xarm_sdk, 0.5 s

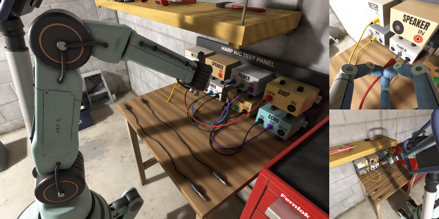R 572 95 155, 58 61 -53, 40 -79 -47, 2, tips 0 -9 133, 6 4 129, -7 7 133. Base. Camera 96 -428 535, 40 70 -60, 84 -53 -6
arm.set_servo_cartesian([571.8, 94.6, 155.1, -138.9, -44.8, -4.5])
arm.set_gripper_position(9)
arm.move_thumb(0.0, -8.6, 132.6)
arm.move_index(6.4, 3.7, 128.7)
arm.move_middle(-7.5, 7.2, 133.0)
base.move(0.0, 0.0, 0.0)

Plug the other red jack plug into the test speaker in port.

arm.set_servo_cartesian([621.2, 93.4, 145.9, -132.1, -42.1, -14.8])
arm.set_gripper_position(0)
arm.move_thumb(0.0, -2.1, 129.1)
arm.move_index(4.9, 3.2, 128.2)
arm.move_middle(-0.5, 0.2, 128.0)
base.move(0.1, 0.0, 0.0)
